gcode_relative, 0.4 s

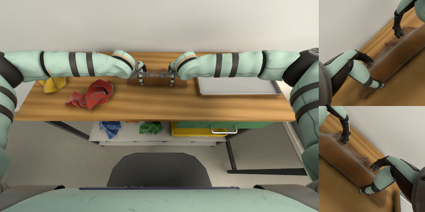R 530 -55 887, 2 14 -99, 100 1 2, 62, tips 13 2 104, 18 76 105, 3 77 105. L 534 77 887, 1 -14 -99, -100 9 -3, 62, tips 12 -2 105, 18 -77 105, 3 -76 105. Base. Head 0 55. Camera 127 0 1354, 47 0 -88, 0 -100 0

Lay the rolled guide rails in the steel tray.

T1 G91 G1 X0.0 Y0.3 Z-9.1 A0.0 B0.0 C0.0 S62.1
T2 G91 G1 X0.1 Y0.2 Z-9.5 A0.0 B0.0 C0.0 S62.4
